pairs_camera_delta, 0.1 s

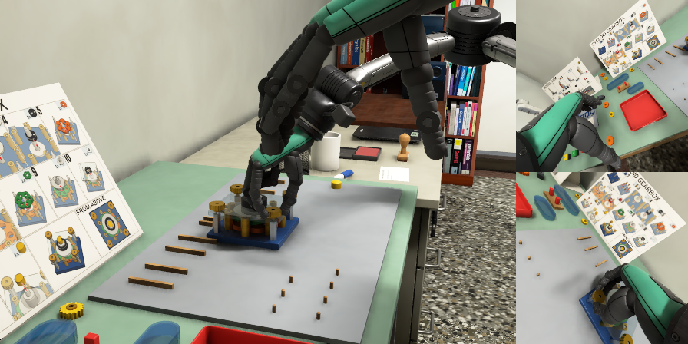R 26 60 972, -1 96 28, -99 4 -14, 17, tips 15 31 124, 24 64 125, 6 62 125, -10 40 63, -21 39 57. L 73 -25 445, -1 96 28, 98 7 -21, 96, tips 15 12 123, 21 -106 124, 4 -106 125, -13 -107 122, -28 -104 102. Base. Camera 408, 1 -96 -28

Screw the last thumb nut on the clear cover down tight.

R: position x=+0 y=+1 z=+0 rotation rx=-0.2 ry=+21.4 rz=+6.0 grip=-15 thumb thumb_x=+3 thumb_y=+28 thumb_z=-11 index index_x=-3 index_y=-16 index_z=-5 middle middle_x=-1 middle_y=-14 middle_z=-6 ring ring_x=+0 ring_y=+0 ring_z=-2 little little_x=+0 little_y=+0 little_z=-2 | base forward=+0 left=+0 turn_left=+0.0
